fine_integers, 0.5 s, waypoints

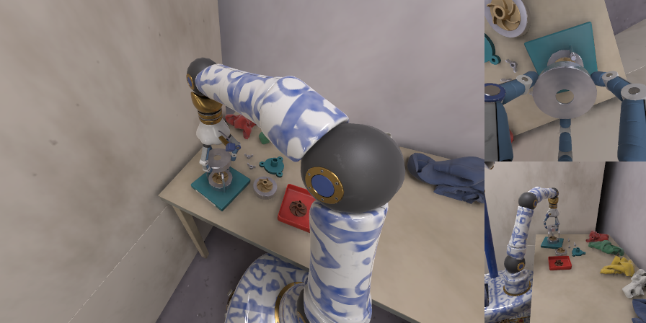R 394 299 147, 1 0 -100, -24 97 0, 79, tips 0 -49 146, 41 23 146, -40 24 146. Base. Camera 19 163 553, 67 10 -73, 15 -99 0
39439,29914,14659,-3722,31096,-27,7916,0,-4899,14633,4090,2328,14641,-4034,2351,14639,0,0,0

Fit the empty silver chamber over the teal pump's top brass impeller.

39449,29948,13716,-3723,31095,-26,6418,0,-3241,14372,1867,1075,14142,-1764,1213,14134,3,-4,0
